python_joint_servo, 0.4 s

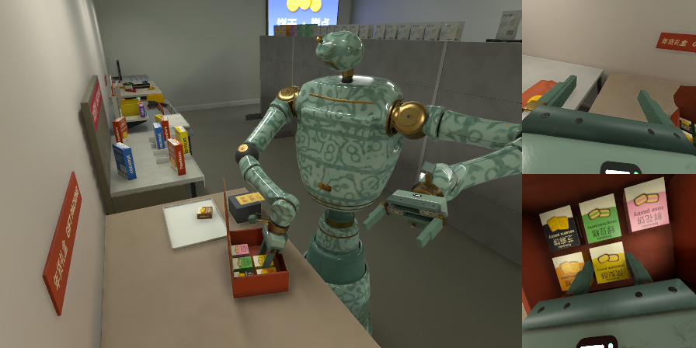R joints 64 5 -94 76 75 -103 -31, 472 -23 34, 27 -21 -94, -62 -78 0, 59. L joints 32 92 -42 128 4 -35 -89, 514 381 355, 97 -12 -22, -16 -96 -21, 110. Torso joints 389. Base. Camera 1104 552 742, -67 -62 -42, -67 74 -1
right.servo_j([1.123, 0.091, -1.645, 1.325, 1.310, -1.794, -0.547])
right.gripper.move(0.059)
left.servo_j([0.552, 1.601, -0.734, 2.231, 0.068, -0.608, -1.562])
left.gripper.move(0.110)
torso.move(0.389)
base.move(0.000, 0.000, 0.000)

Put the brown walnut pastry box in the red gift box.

right.servo_j([1.208, 0.222, -1.624, 1.613, 1.475, -1.985, -0.374])
left.servo_j([0.552, 1.601, -0.734, 2.233, 0.070, -0.610, -1.562])
